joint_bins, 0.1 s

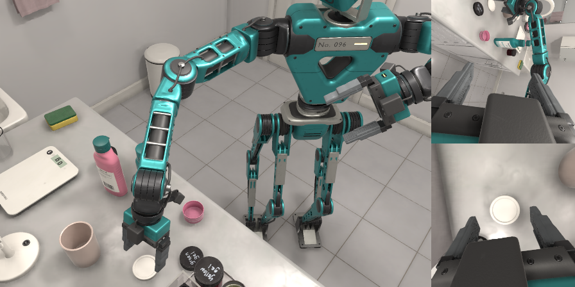R joints 92 53 -111 48 -84 62 -148, 576 -547 66, 23 -16 -96, -59 -81 0, 86. L joints 109 25 -91 96 131 -41 45, 431 -110 348, 2 -85 -53, -30 -51 81, 94. Torso joints 212. Camera 980 -401 844, -70 3 -71, 4 100 0

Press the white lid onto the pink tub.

128 128 128 128 128 128 128 233 128 128 128 128 128 128 128 255 128
